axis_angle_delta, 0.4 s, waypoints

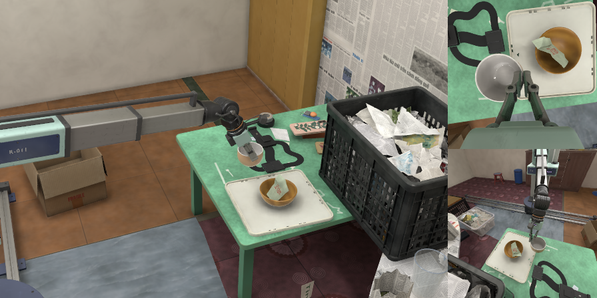R 978 161 139, 45 -6 -89, -14 -99 0, 5. Camera 270 -1263 1265, 32 76 -57, 93 -38 1

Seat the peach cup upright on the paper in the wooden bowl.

position: 4.3 -14.0 -0.3; rotation: 0.01 0.01 -1.00 7.0; gripper: 0.0
